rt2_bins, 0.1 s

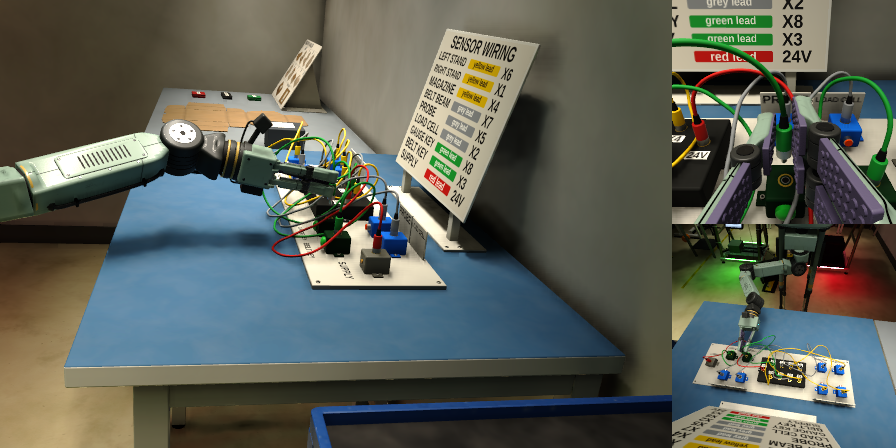R 926 -188 104, 98 0 -19, 0 -100 0, 12. Base. Camera 715 -1257 397, 21 92 -32, 98 -19 9

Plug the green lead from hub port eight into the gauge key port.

0 128 128 126 128 128 128 255 128 128 128
